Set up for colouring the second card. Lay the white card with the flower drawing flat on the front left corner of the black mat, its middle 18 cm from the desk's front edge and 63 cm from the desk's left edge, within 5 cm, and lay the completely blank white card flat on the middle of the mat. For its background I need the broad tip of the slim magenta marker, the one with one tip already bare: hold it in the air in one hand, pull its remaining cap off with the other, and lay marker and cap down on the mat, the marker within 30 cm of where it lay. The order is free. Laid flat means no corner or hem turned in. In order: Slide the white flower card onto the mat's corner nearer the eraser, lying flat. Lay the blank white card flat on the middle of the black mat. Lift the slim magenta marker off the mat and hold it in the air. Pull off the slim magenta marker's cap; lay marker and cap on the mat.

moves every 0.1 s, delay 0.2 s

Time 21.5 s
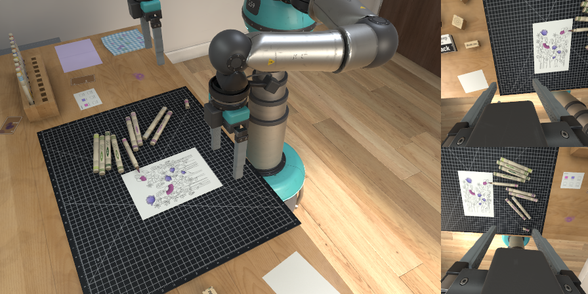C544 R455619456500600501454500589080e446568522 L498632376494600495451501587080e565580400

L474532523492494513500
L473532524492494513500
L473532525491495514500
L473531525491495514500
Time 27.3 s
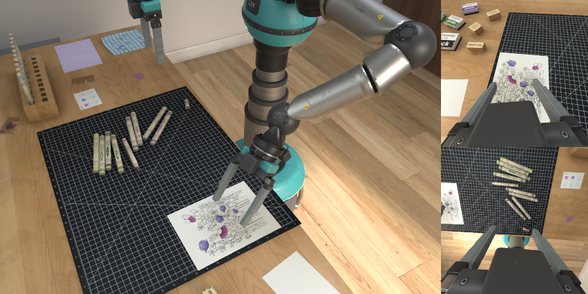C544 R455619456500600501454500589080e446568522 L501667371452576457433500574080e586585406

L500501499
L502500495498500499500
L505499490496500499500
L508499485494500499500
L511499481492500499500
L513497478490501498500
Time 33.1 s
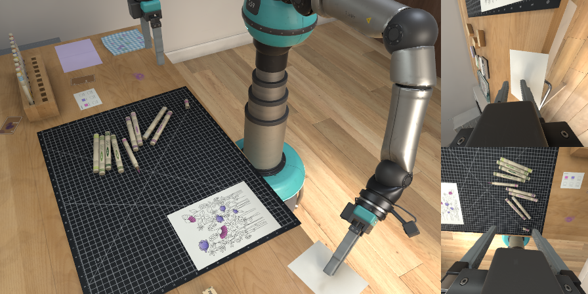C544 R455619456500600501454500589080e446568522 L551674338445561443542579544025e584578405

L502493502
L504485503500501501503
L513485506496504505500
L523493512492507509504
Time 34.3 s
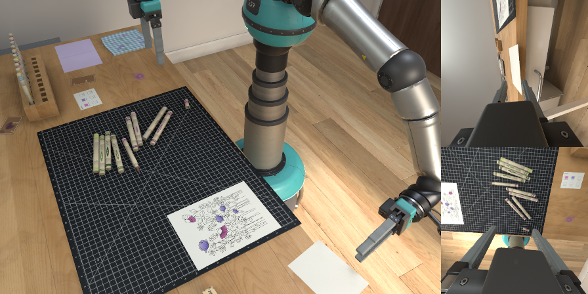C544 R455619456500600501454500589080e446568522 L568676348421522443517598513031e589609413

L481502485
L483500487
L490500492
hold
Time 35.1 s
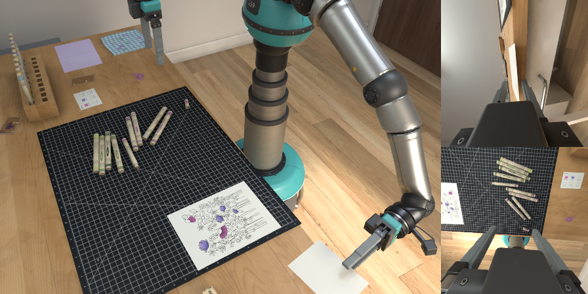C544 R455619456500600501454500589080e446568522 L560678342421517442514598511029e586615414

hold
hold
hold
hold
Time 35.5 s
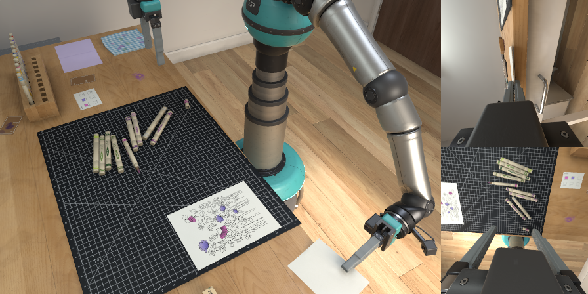C544 R455619456500600501454500589080e446568522 L560678342421517442514598511002e586615415

hold
L500489500
L500476500
L498461501
L494453504500501500500
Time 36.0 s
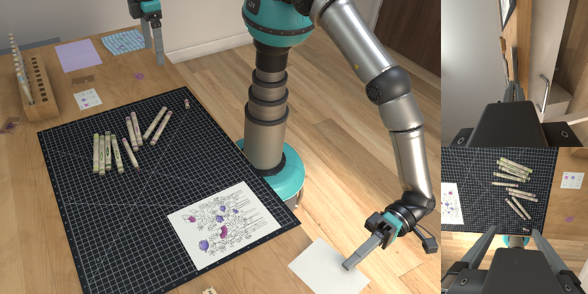C544 R455619456500600501454500589080e446568522 L560673342421517441514598511002e587608412

L482458512500502499500
L469470522500503500500
L459485529501503500500
L455497533501503500500
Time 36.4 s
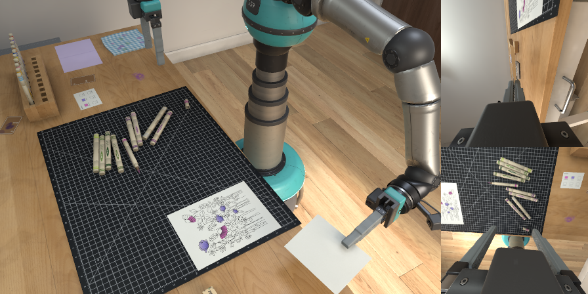C544 R455619456500600501454499589080e446568522 L553656347421518442515598510002e586584406

L454502535501503499500
L455502534501503499500
L455502533500503499500
L455503533500503500500
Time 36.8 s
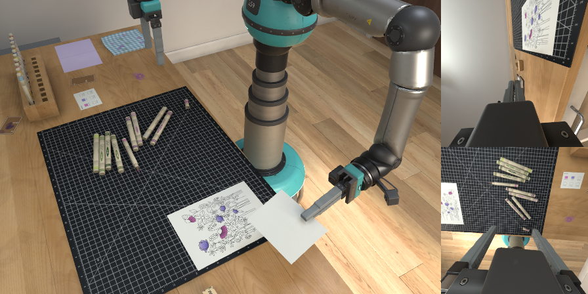C544 R455619456500600501454499589080e446568522 L534655361419520445516598511002e584577406

L455503534501503500500
L456502534501503499500
L456502533501503499500
L456502533501503499500
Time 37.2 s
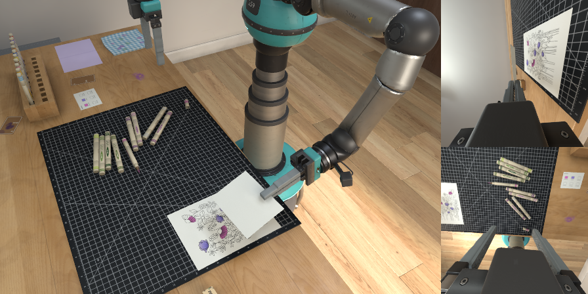C544 R455619456500600501454499589080e446568522 L514656376417521448518598511002e584579406

L456502533500503499500
L456502533500503499500
L456502533
L456501533501502499500
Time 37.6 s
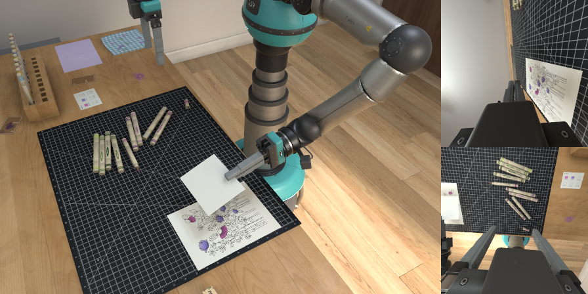C544 R455619456500600501454500589080e446568522 L494657390416522451520597511002e583590405

L456502533501503499500
L458502531500503499500
L466501525500502500500e482531504
L476501518500502500500
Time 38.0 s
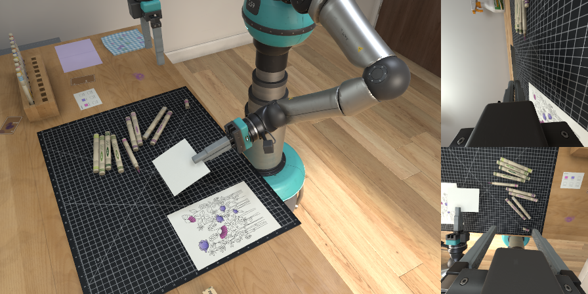C544 R455619456500600501454500589080e446568522 L475658404415524454521597511002e578608407

L488501509
hold
hold
hold
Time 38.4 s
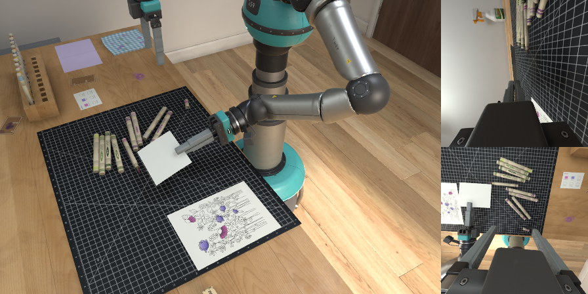C544 R455619456500600501454500589080e446568522 L469658409414524455521597511002e574613408

L500500500
L500501500500500499500
L501505501501500498500
L502511501503500496500
L503518501504500493500
L503522502504500491500
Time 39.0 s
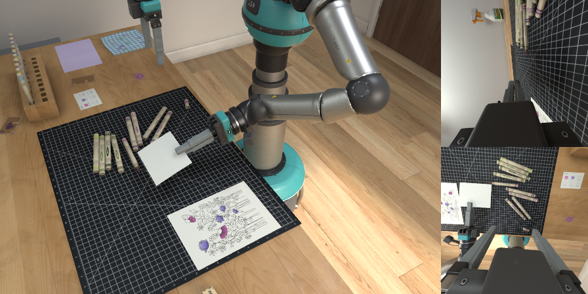C544 R455619456500600501454500589080e446568522 L469660409414526456523597512002e574613408

L503521502504500491500
L503517502504500493500
L502515501503500495500
L502513501502500496500
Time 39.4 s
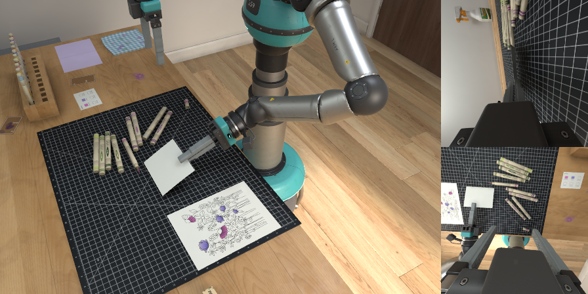C544 R455619456500600501454500589080e446568522 L470668410418539457534592518002e573614408

L502507501
hold
hold
L500500500
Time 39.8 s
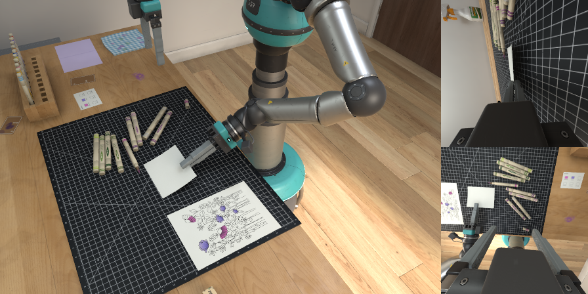C544 R455619456500600501454500589080e446568522 L471673410420543458539590520002e572615409

L500500500500500499514
L499500499502500496500
L498499499504500493516
L497498499505500490500
L497499499507500486510
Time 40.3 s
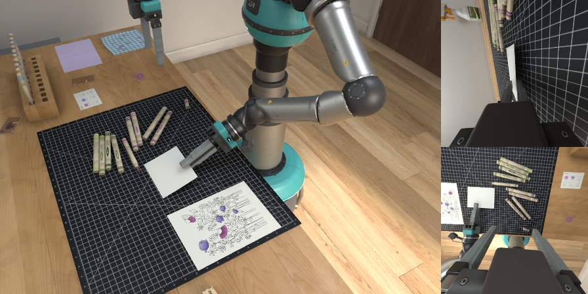C544 R455619456500600501454500589080e446568522 L471673410422547459542588522018e572613408

L497498498508500484500
L498498499508500484512
L500500501509500484500
L502501501509500484508
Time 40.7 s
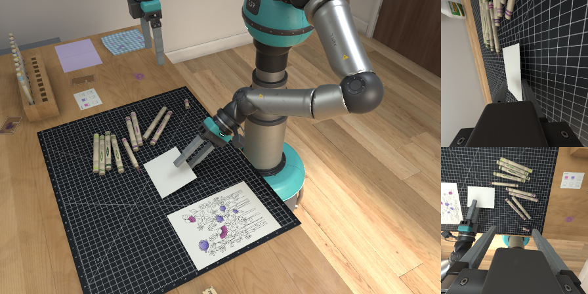C544 R455619456500600501454500589080e446568522 L469672409434566465559575531035e567609405

L504502502508501484500
L505502503508501484503
L504496503508500485500
L503489502507500487500
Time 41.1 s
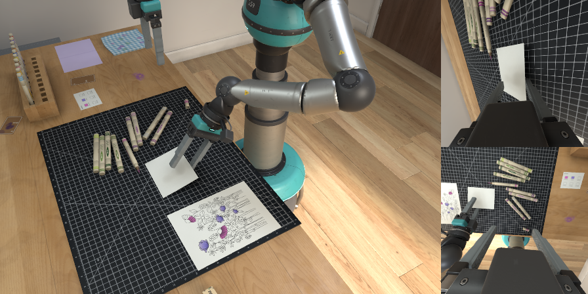C544 R455619456500600501454500589080e446568522 L471672410452584475575554538050e561607403

L503483502505500490500
L502481501504500493500
L501487500502500496500
L500496500501500498500
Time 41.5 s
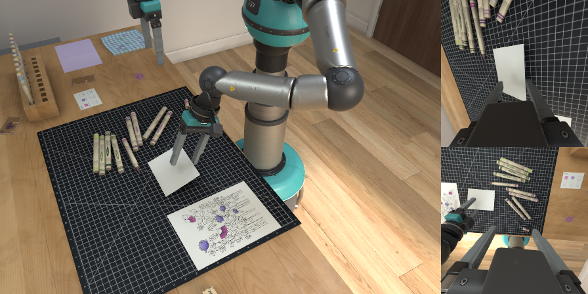C544 R455619456500600501454500589080e446568522 L472667411467593483582537543050e556605402

hold
hold
R500502501500503499500 L497500501
R501505502500507497493 L495501502502500499500
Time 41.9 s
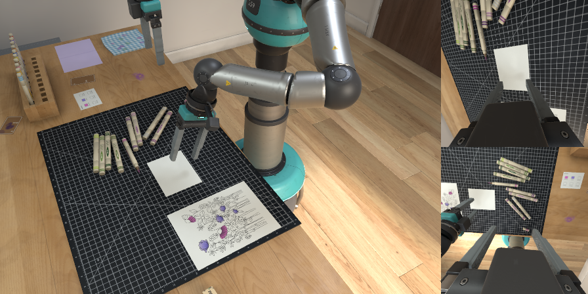C544 R455619456500600501454500589080e446568522 L472665411470594484584534543050e555605402

R501509503499512495500 L492501503503500499500
R501511503499515494493 L488501503503500498496
R501512503499516493500 L485501505505501498500
R501513503499516493495 L482501506506501497497
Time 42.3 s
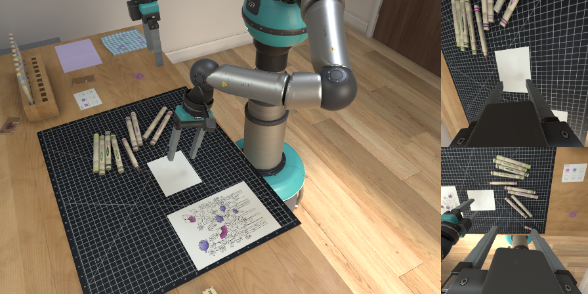C544 R456621457506600500466502594069e445571524 L469665412471595487584532544050e551606402

R501512503499516493500 L480501507506501497500
R501512503500517493495 L479501507506501497497
R501512503500517493500 L479501507507501497500
R501512503499516493495 L479501507507501497496
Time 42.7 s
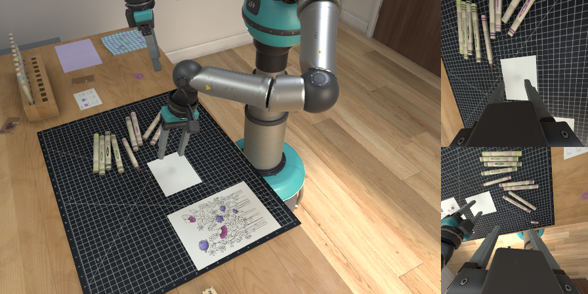C544 R456627458515599496490506599059e443576528 L461665414475597496586524545041e541609404

R501511503499516494500 L479501507507501497500
R501512503499517494495 L479501507507500497497
R501512503499517493500 L479502506506500497500
R500512503499516493495 L479502507506501496497
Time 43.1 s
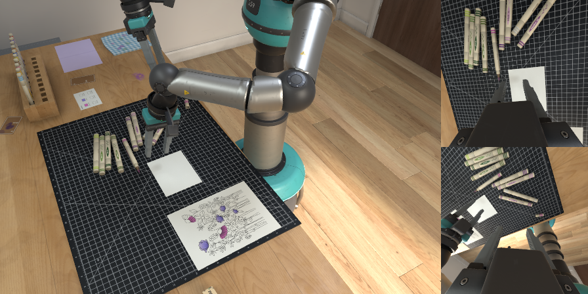C544 R457632459523597490516506599049e441581533 L452666417480598507587515546034e530610407

R500511502499516493500 L480501507506501497500
R501512502499516493496 L482501506506501497500
R501511502499516493500 L484500505505501498500
R500511503499516494497 L487501505504500498500
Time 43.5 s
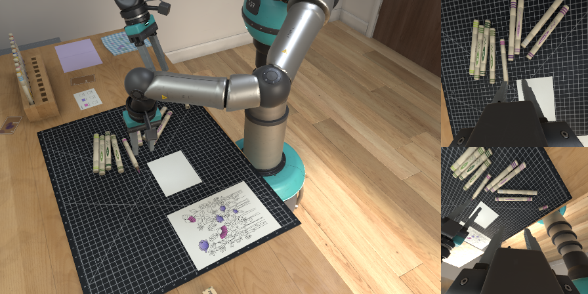C544 R457637461530594482541504591039e440586540 L443666420485597517589505546031e518610413

R500509502500513495500 L491501503503500499500
R500507501500509496500 L494500502502500499497
hold
L499500500
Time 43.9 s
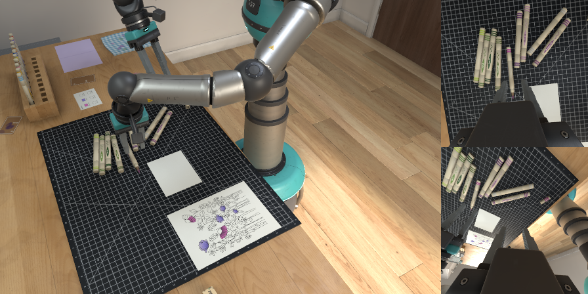C544 R457641461533591475560500580036e439589544 L438667422488597523589500546031e512609417

hold
hold
hold
hold
L499508498
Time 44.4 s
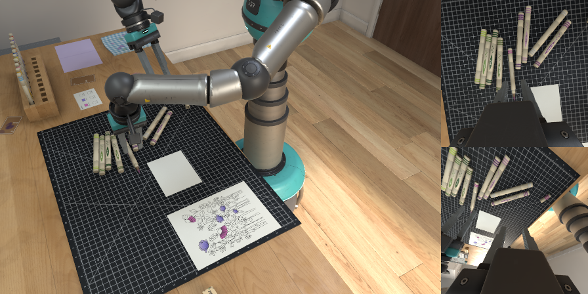C544 R457642462534591474561500579036e439590545 L438666422488597523589500546028e512609417

L498517496
L498520497
L499518498
L500516499
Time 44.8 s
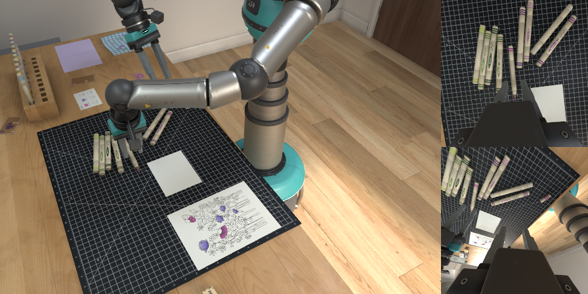C544 R457642462534591474561500579036e439590545 L437672421488597523589499546028e511611419

L500514499
L500509500
hold
hold
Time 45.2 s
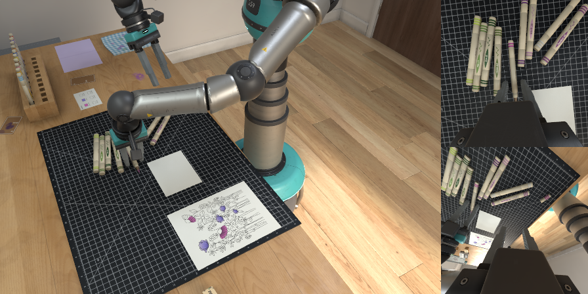C544 R457642462533591474561500579036e439589545 L437677421488597523589500546027e510613420

hold
hold
L500501500500500500473
hold
L501501501
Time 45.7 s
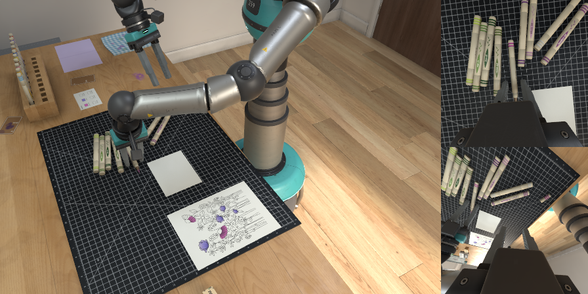C544 R457642462534591474561500579036e439590545 L437677420488597523589500546022e510613420

hold
hold
hold
L501490500
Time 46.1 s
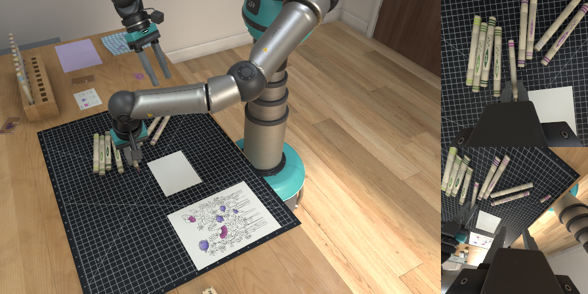C544 R457642462534591474561500579036e439590545 L437677421488597523589500546012e510613420

L503477500e505490491
L511466501500497500500e516488482
R501501499 L523464503500494500500
R503504493 L538474506501490500500
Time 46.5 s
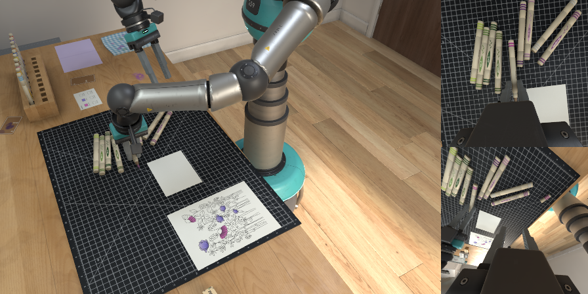C544 R457642462534591474561500579036e439589545 L439669421488597522588500548012e514610416

R505507486 L549486508501487499500
R507510480 L554492508501486499500
R507512477 L554492508501486499500
R507512476 L554492508501486499500
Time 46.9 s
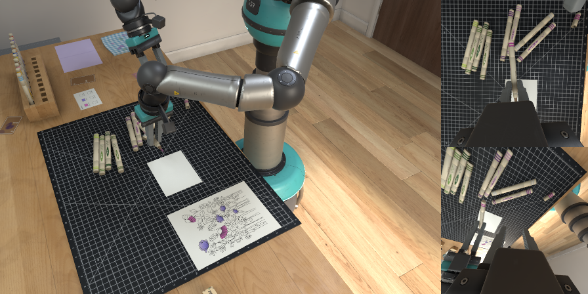C544 R459645456534591475561500579036e440591539 L458661424483597520578501562012e535610405

R507512477 L552493508501486499500
R507511479 L542495507501488500500
R506509483 L529496505500492500500
R503505490 L515498503500496499500
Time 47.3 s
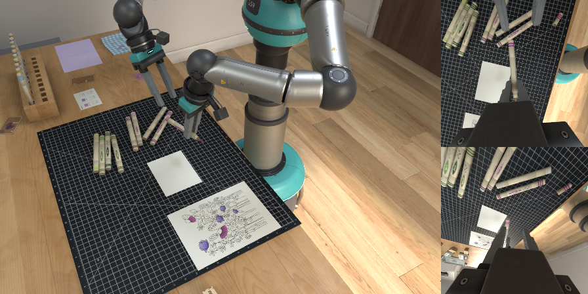C544 R463650446534591475561500579036e443594529 L480658427479597516564501577012e558604402

L505499501
hold
hold
hold
